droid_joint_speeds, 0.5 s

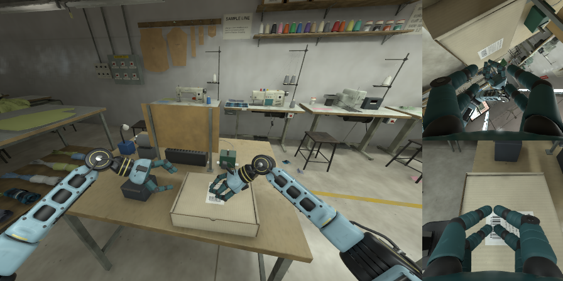R joints 56 26 -50 84 -92 71 -134, 543 10 136, 6 73 -68, 100 -8 0, 1, tips 18 -8 130, 19 9 130, -19 9 130, -19 -8 130. L joints 37 52 -22 100 -76 73 4, 528 179 210, 26 -80 -54, 83 -10 55, 45, tips 19 30 131, 19 -30 131, -19 -31 131, -19 30 131. Torso joints 634. Base. Camera 145 6 582, 88 5 -48, 5 -100 0

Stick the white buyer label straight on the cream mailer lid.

[-0.02, 0.45, 0.26, 0.23, 0.31, 0.26, -0.09, 0.57, 0.000, -0.029, 0.000, 0.000, 0.028, -0.001, 0.000, 0.030, 0.000, 0.000, -0.031, 0.000, 0.00, 0.00, 0.00, 0.00, 0.00, 0.00, 0.00, 0.60, 0.000, 0.000, 0.000, 0.000, 0.000, 0.000, 0.000, 0.000, 0.000, 0.000, 0.000, 0.000, 0.000, 0.000, 0.000, 0.000]
